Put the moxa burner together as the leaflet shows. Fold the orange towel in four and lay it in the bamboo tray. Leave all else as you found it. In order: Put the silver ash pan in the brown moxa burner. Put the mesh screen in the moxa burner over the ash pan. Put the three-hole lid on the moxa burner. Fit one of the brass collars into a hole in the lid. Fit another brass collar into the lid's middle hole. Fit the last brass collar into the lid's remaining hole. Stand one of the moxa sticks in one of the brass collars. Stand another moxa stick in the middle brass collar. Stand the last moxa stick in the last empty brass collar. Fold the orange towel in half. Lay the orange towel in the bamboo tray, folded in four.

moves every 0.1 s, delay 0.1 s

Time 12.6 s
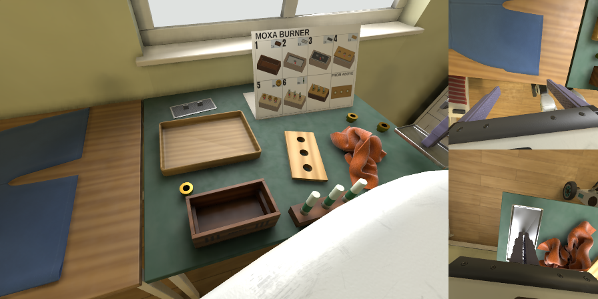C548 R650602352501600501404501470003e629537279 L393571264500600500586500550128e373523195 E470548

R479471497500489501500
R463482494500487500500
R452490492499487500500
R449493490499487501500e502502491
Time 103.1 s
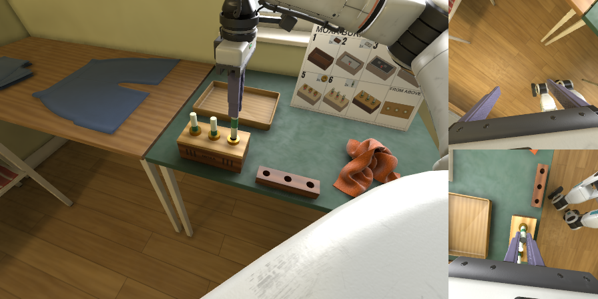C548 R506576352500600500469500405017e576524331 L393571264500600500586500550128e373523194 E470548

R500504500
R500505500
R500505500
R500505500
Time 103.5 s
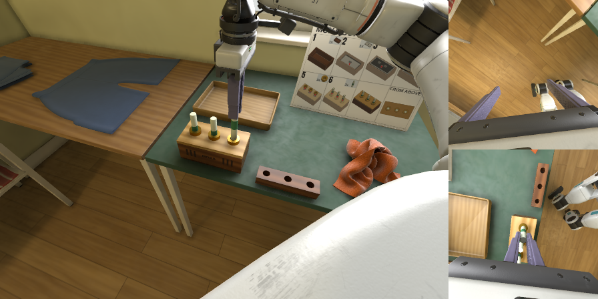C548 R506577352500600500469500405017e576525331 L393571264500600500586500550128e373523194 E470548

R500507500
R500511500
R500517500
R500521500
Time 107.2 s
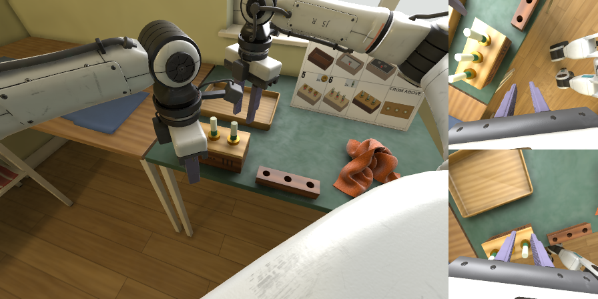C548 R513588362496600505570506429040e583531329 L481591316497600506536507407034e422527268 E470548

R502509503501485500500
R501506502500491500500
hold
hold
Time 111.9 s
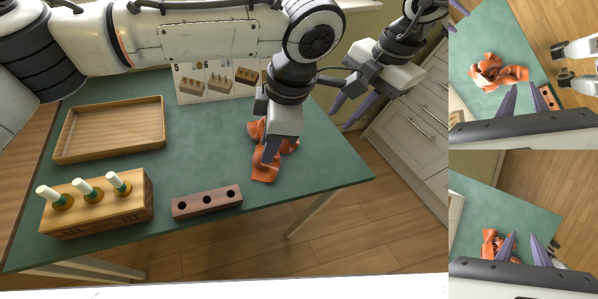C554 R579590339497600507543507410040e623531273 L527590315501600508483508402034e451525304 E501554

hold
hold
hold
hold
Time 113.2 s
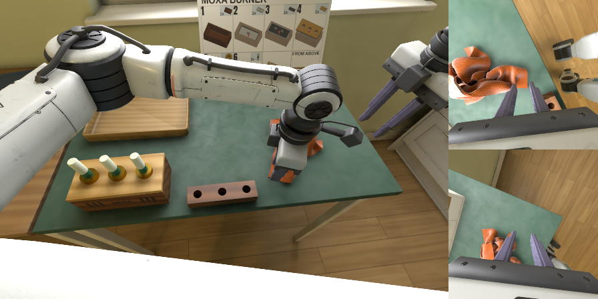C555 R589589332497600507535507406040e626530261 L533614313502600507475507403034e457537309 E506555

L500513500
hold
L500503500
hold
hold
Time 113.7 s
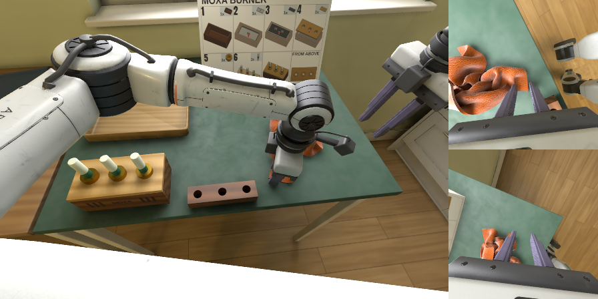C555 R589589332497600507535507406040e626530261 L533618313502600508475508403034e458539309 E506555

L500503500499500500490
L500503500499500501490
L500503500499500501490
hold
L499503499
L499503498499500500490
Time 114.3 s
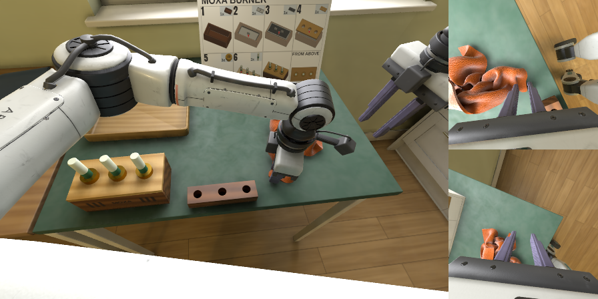C555 R589589332497600507535507406040e626530261 L533618313502600508475509403025e458539309 E506555

L499503498499500501490
L499503498498500501492
L499503498498500501492
L499503499499500501492
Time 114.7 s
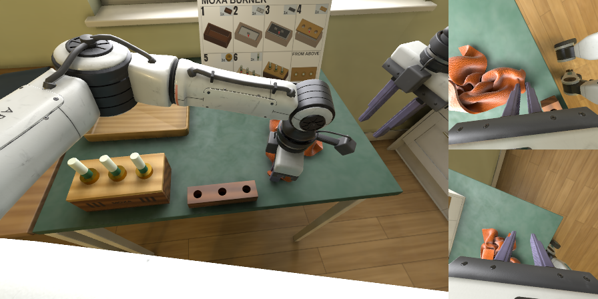C555 R589589332497600507535507406040e626530261 L533618313502600508476508403016e458539309 E506555

L499503498499501501495
hold
hold
hold
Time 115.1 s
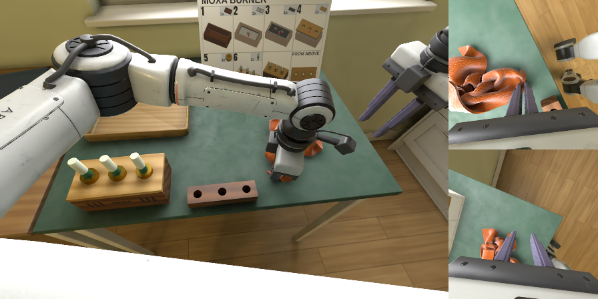C555 R589589332497600507535507406040e626530261 L533618313502600508475508404007e458539309 E506555

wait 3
L498504499499500500490
hold
L499504499499500501500
hold
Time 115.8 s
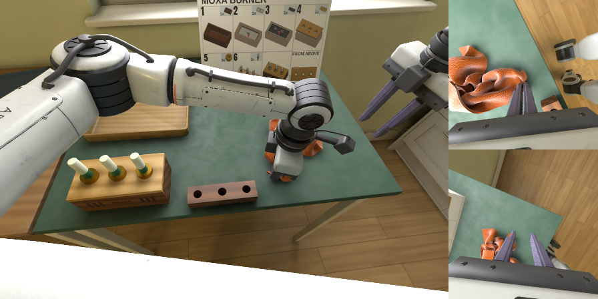C555 R589589332497600507535507406040e626530261 L533618313503600508475508403005e457539309 E506555

hold
hold
hold
L498504498
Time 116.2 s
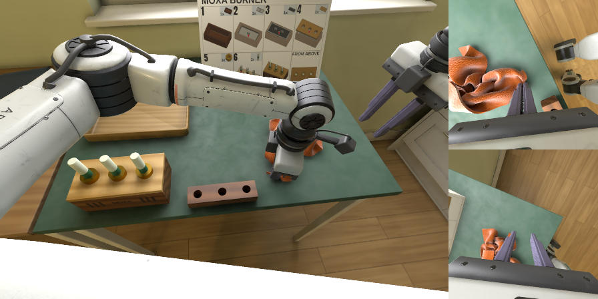C555 R589589332497600507535507406040e626530261 L534618313502600508475508403003e458539309 E506555

hold
hold
L491482497498496501500
L484461495498493501500
L479452494498492500500
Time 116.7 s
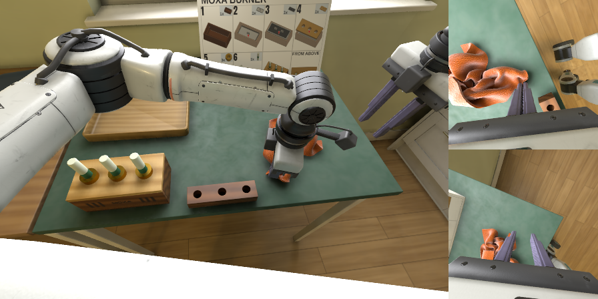C555 R589589332497600507535507406040e626530261 L531612312502600507479507402003e456538309 E506555

Re500500499 L474454492498491501500e477475504
L467461489497491501500e470478503
R497502499 L461468485497491501500e466481501
R481511496 L457472483498491501500e463484499
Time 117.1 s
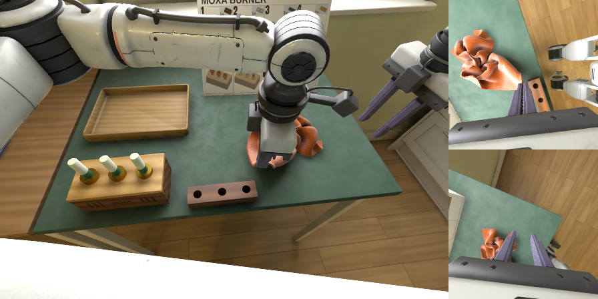C555 R589589332497600507535508406040e626530261 L518594308501600504492504400003e445528311 E506555

R464520492 L457474482498491501500
R458524490500499500500 L456475481497491501500
R458525490 L456476482497492501500
R463522492 L462479484498493501500
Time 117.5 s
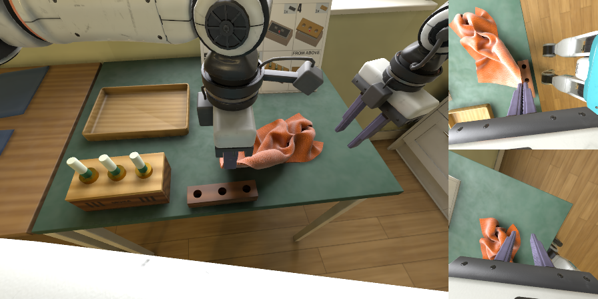C555 R574597328498600507535507407040e624533265 L500582300501600502505502400003e427522310 E506555

R470517493 L469483487498494501500
R483509496 L483490493
L494497498499499501500
hold
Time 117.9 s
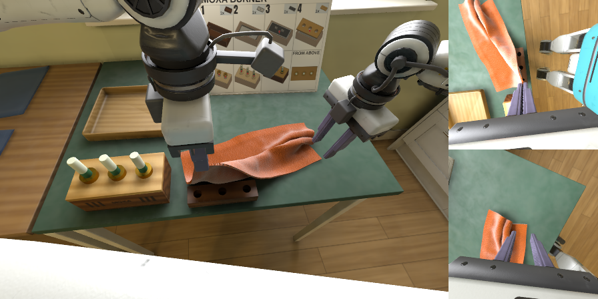C555 R563603326498600507535507407040e620536270 L489576296501600500512500401003e415519307 E506555

hold
hold
hold
hold
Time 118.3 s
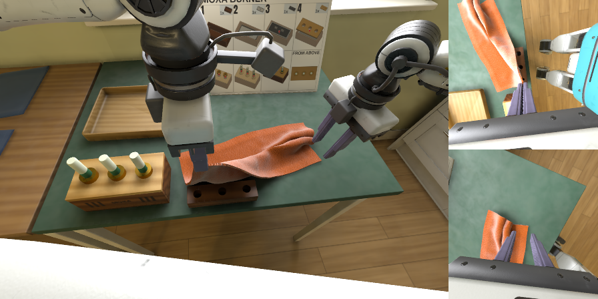C555 R563603326497600507535508407040e620536270 L489576296500600500512500401003e415519307 E506555

hold
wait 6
R500510501500498500500
R500520502500497500500
R500524502500497500500
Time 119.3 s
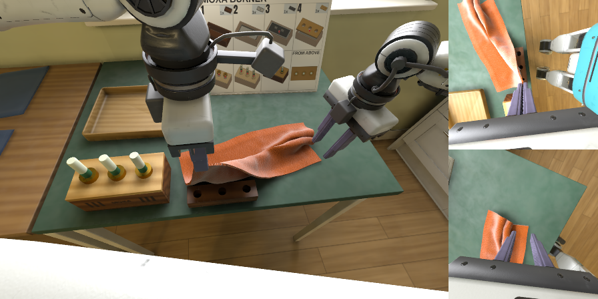C555 R563604326497600507536508407040e620536270 L489576296500600500512500401003e415519307 E506555

R500523501500498500500e498506501
R500522501500498500500e498506501
R500520502501497500500e498507501
R500513501e499504501
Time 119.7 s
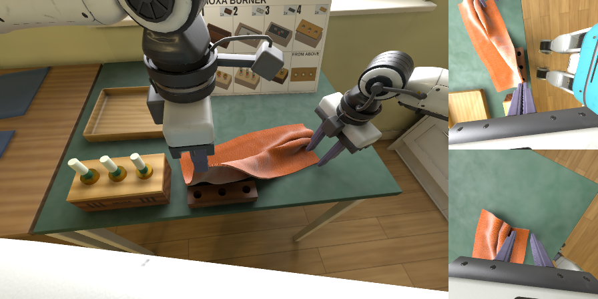C555 R563615327497600507539507408040e619541270 L489577296500600500512500401003e415519307 E506555

L500499500
R500502500500500500500
hold
hold
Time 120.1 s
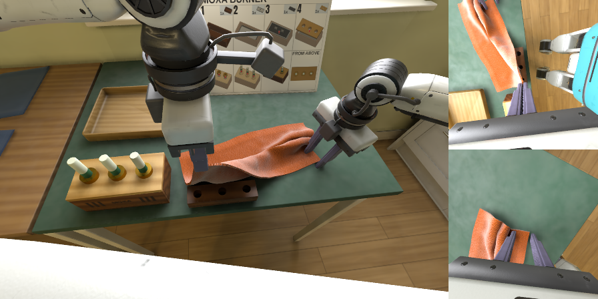C555 R563618327497600507542508409040e619541271 L489576296500600500512500401003e415519307 E506555

R500502500500500500460
hold
hold
hold
hold
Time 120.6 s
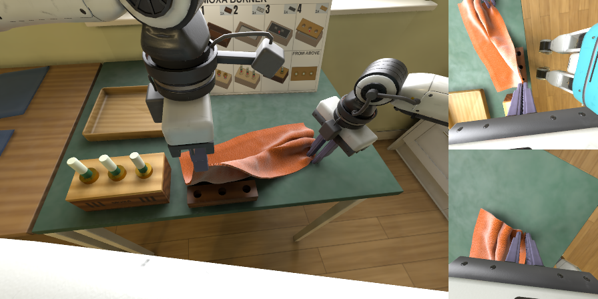C555 R563618328497600508542508409005e619541271 L489576296500600500512500401003e416519307 E506555

hold
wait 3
R504481505501502500500 L500486512502500500500
R507459511503504501500 L500472523505500500500
R507447515504505501500 L499467527506500501500
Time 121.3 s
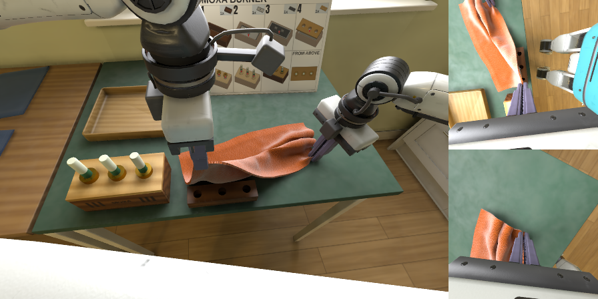C555 R564615328497600508541509409004e619540270 L489574298500600501512501401003e415518306 E506555

R508447515504506501500 L499469528506500501500e501475494
R508448516504506501500 L499471531506499501500e500471492
R508449517504505501500 L499472532507499501500e501475492
R509451519504505501500 L499474534507500501500e502478492
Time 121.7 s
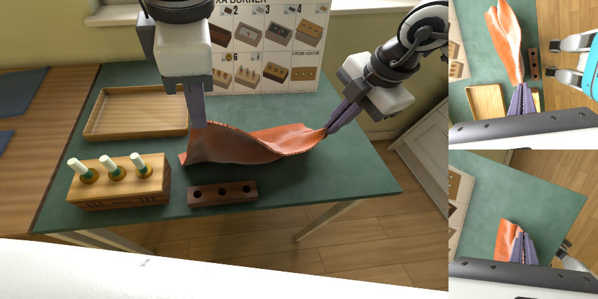C555 R567592335496599515533516407004e620531269 L488560311498600509512509401003e416508304 E506555

R511452521504505501500 L499476535506500501500e503480492
R512453524505505501500 L499478536506500500500e504486495
R513455527505505501500 L499480538507500500500
R515456529505505501500 L499482539507500501500
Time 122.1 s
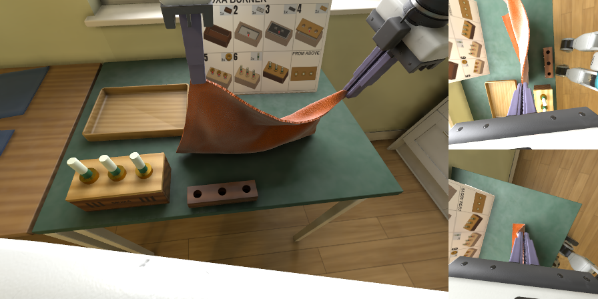C555 R572570344495598521526522406004e618523271 L488549326498598518512518402003e417500301 E506555

R516458531505505501500 L499482539506500501500
R517459532505505501500 L499482539506500501500
R517460532505505501500 L499483539507500501500
R516460531505505500500 L499484537507500500500
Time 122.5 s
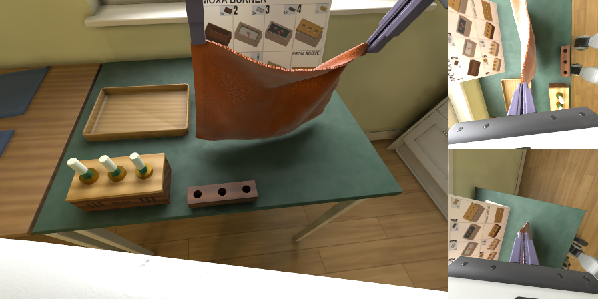C555 R579551357495596528518528406004e612516276 L487541343496596526512526404003e422498302 E506555

R515466528505505500500 L499488532506500500500e509495499
R510493514502504500500 L500506516502500500500e503501501
R505521500498502499500 L501524500498500500500e497510505
R503534494495500499500 L501534493495500500500e493515506
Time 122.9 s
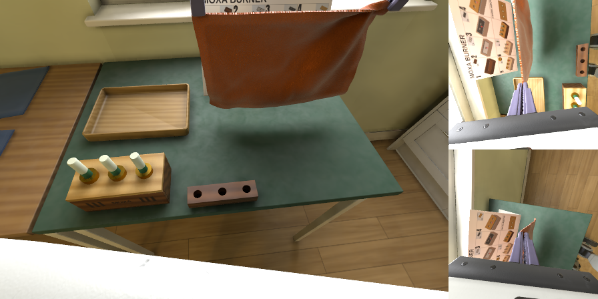C555 R584540368496595532512532406004e604510281 L487538356496595532512532406003e426497302 E506555

R502535490494500500500 L500534490494500499500
R503530478494500500500 L502530479494500499500
R504526466493500499500 L504526466493500499500
R505526460492500499500 L505526460492500499500
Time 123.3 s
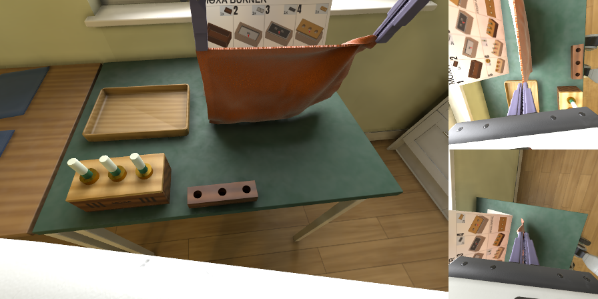C555 R586554362497597525512525404004e609516279 L488553350497597525512525404003e423504304 E506555

R505530460492500499500 L504530460492500499500e492509501
R505534461492501500500 L504533462492500499500e493512502
R504535462491501500500 L504535463491500499500e495517504
R505535463491500499500 L504535463491500499500e497517504
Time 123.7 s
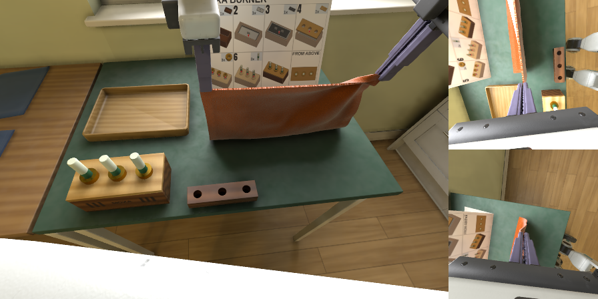C555 R588567345499599515512515402004e619522270 L490566333498599514512514402002e419509305 E506555

R505535464492500499500 L504534465492500500500e498516504
R504531468493500500500 L504530469493500500500e498514503
R503524475494500500500 L503524475495500499500
R501513487 L501513486497500499500
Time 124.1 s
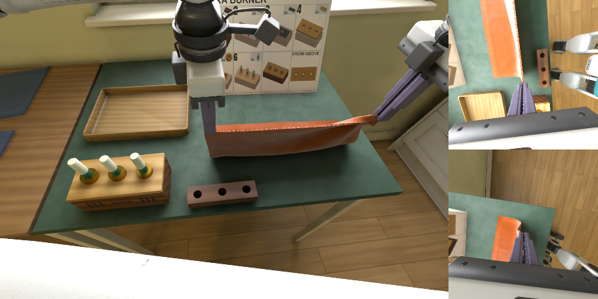C555 R589581331500600505512505401004e625528263 L492579319499600504512504401002e418516307 E506555

R500504496 L500504496
hold
hold
hold
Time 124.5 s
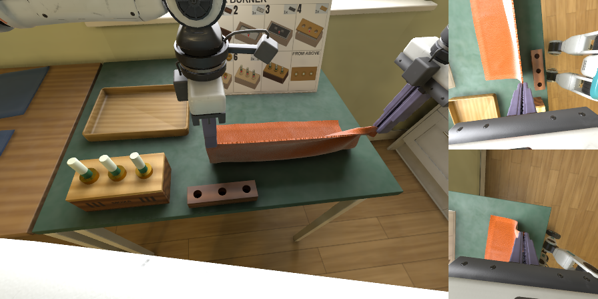C555 R590585326500600501512501401004e626529261 L492584314500600500512500401002e417518307 E506555

hold
hold
hold
hold
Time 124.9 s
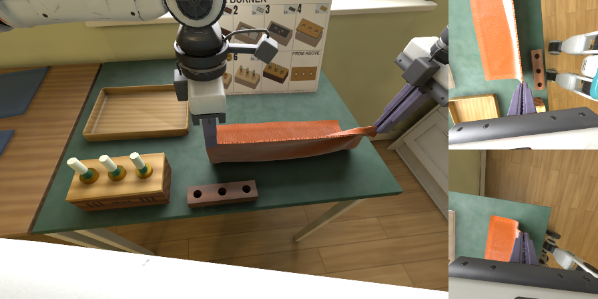C555 R590585326500600501512501401004e626529261 L492584314500600500512500401002e417518307 E506555

hold
R500508516 L499508519
R500517533 L499517539
R500522539499500499500e480503528 L499522546
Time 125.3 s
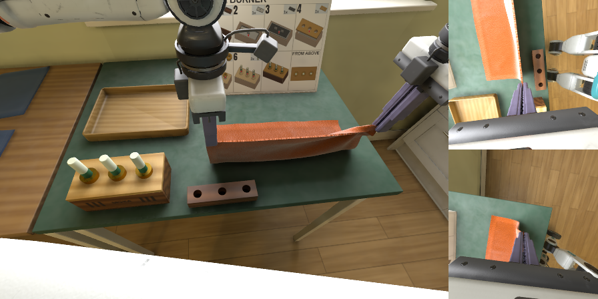C555 R590585327500600501512501401004e625530263 L492584315500600500512500401002e418518308 E506555

R500522537 L499523544
R500522535 L498523543501500500500
R500525533 L498525541
R501525529 L499526536
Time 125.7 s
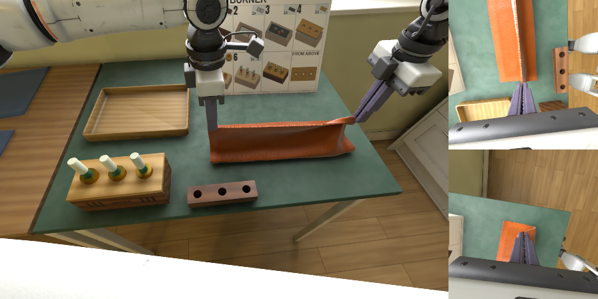C555 R590596345500600499512499401004e615532276 L492595337500600499512499401002e422525310 E506555

R501523523 L499525530e513511503
R500522518 L499524524e511510502
R500523515 L499525520e511511502
R500523514 L500526518
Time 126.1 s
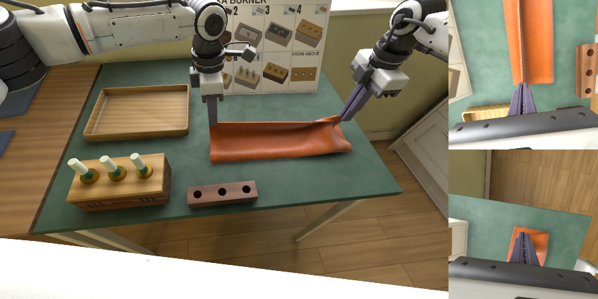C555 R590606355500600499512499401004e606537283 L491605349500600499512499401002e428531311 E506555

R500520512 L499523516
R500511507 L500513509
R501503502 L500504503
R501500500
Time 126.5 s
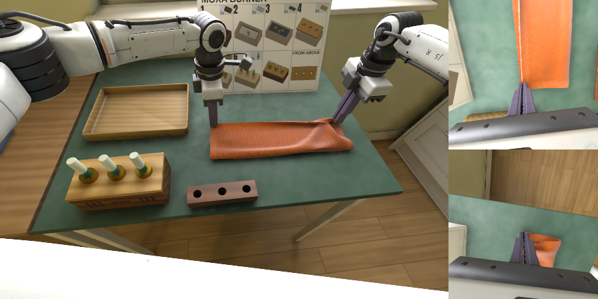C555 R589614360500600499512499401004e600540287 L491614356500600499512499401002e432535311 E506555

hold
R500501500500500500540 L499500500500500500540
R500501500500500500540 L499500500500500500540
R500500500500500500540 L500500500500500500540
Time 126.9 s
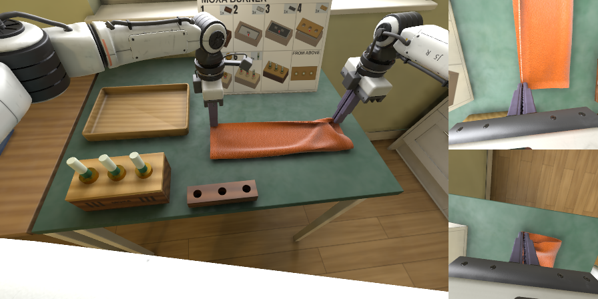C555 R589614361500600500512500401004e600540287 L491615357500600500512500401002e432535311 E506555

R500500500500500500540 L500501500500500500540
R500500500500500500538 L500500500500500500540
L500500500500500500540
hold
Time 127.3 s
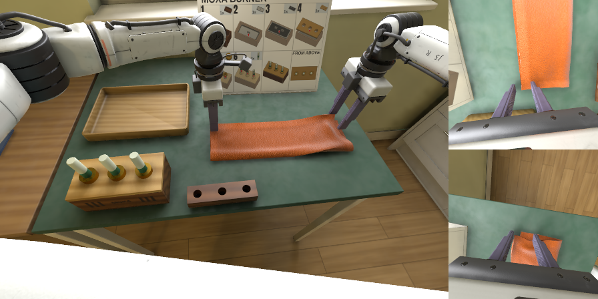C555 R590615361500600500512500401061e601540287 L491615357500600500512500401042e432536311 E506555

L501500500
hold
hold
hold
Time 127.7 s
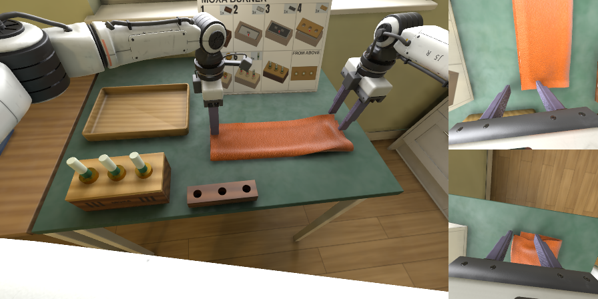C555 R590615361500600500512500401061e601540287 L491615357500600500512500401071e432536311 E506555

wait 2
R501486500 L502488499500499500500
R504464499 L505469499500498500500
R513453495 L508468498501493500500
R524456490 L510483497501486499500
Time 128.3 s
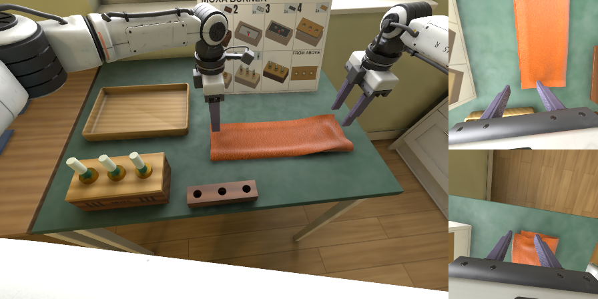C555 R590607361500600500512500401061e602537286 L492608356500600500514500401072e432533311 E506555

R532461487 L512496498501482499500
R535462486 L514500498502481499500
R535462486 L516501497502481499500
R534463486 L516502497502481498500e508497500
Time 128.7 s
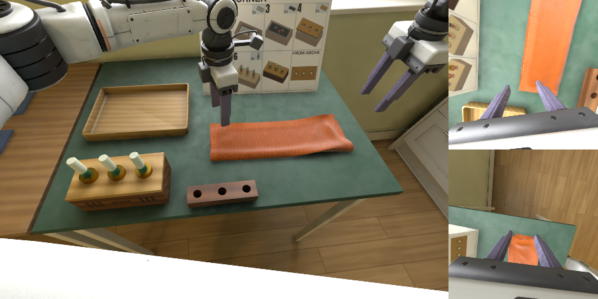C555 R603589356500600501512501401061e609529281 L497604355501600503538502407072e434531311 E506555

R531467487 L515502497502482498500
R527471489 L515501497502482499500
R518481493 L516502497502481499500
L516502498502481498500
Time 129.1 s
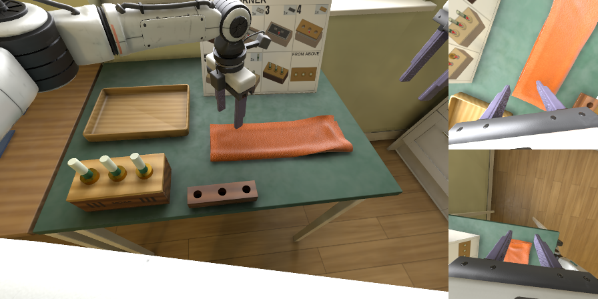C555 R617575350500600500512500401061e613523277 L504605354502600506562504422072e439531312 E506555

L516502497502481498500
R500500500 L515501497502481498500
L515501497502482499500
R500500500 L515502497501482499500e514498498
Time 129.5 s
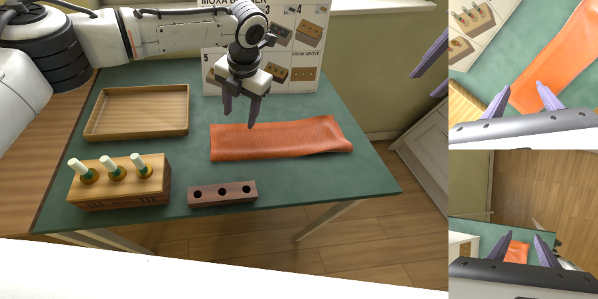C555 R619573349500600500512500401061e613522276 L511606353502599510582504443072e443532311 E506555

L516502497501481498500e513497498
L515501497502481498500
L515501497502482499500
L515502496502482499500
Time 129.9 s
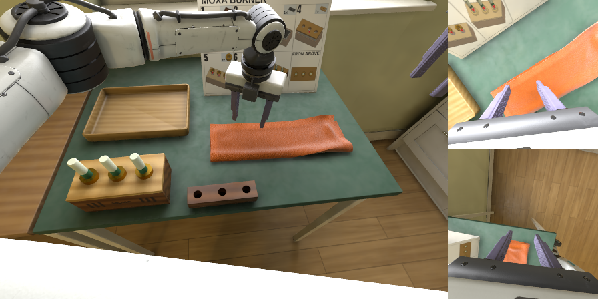C555 R619573349500600500512500401061e613522276 L518607352501599513595503469072e450531311 E506555

L515502497502481499500
L515501497502481498500
L515501496502481498500
L515502497502481499500
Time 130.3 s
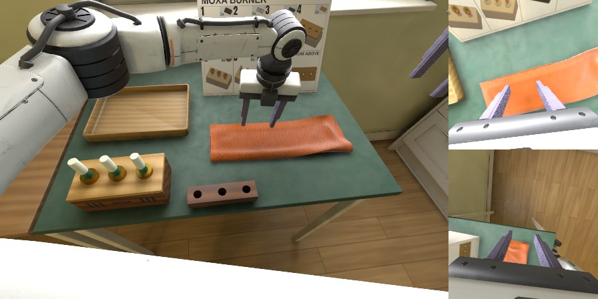C555 R619573349500600500512500401061e613522276 L525607350499599515600502498072e457532309 E506555

L511501498502487499500
L505500499501495499500
hold
hold
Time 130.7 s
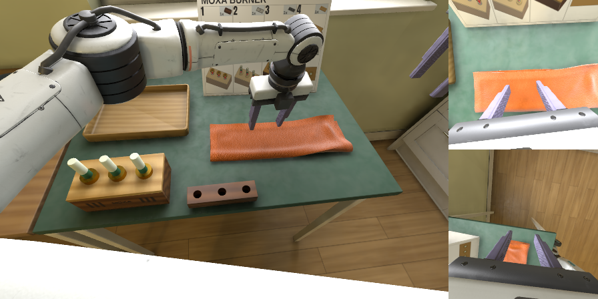C555 R619573349500600500512500401061e613522276 L529608349497598517599500517072e462533308 E506555

hold
B500500494
B500500480
R501500499 L501500499 B500500466
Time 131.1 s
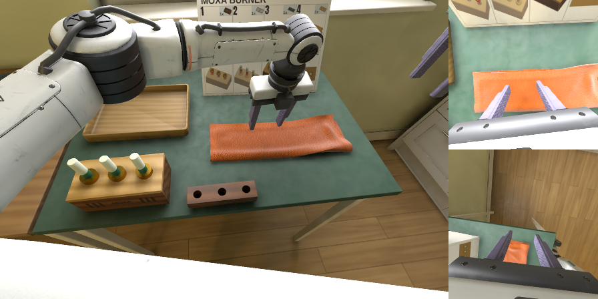C555 R619573349500600500512500401061e614522276 L529608349497598517599500517072e463533308 E506555

B500500463
B500500473
hold
R498500502 L498500501
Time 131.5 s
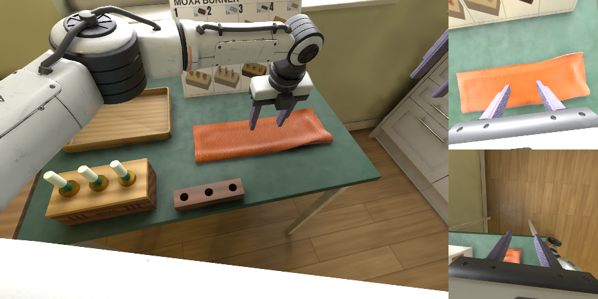C555 R619573349500600500512500401061e613522276 L529608349497598517599500517072e462533308 E506555

hold
hold
R501500499
hold
